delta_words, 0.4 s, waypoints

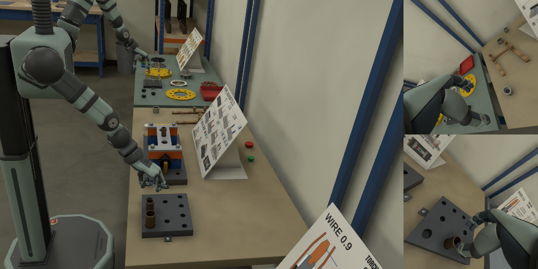R -112 686 918, 1 100 0, 99 -1 -15, 38, tips 13 14 104, 20 64 105, 5 64 105, -9 34 56. L -275 554 1776, 0 100 0, -84 0 -55, 62, tips 13 -2 105, 20 -77 106, 6 -77 105, -8 -34 55. Base. Camera 808, 4 46 89, 100 -8 0

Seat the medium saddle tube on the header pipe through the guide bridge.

R down 27 near 17 ccw 2 open 1t500500500i500500500m499501500r500500500 L right 1 tipaway 0 open 1t500500500i500500500m500500500r500500500 B500500500
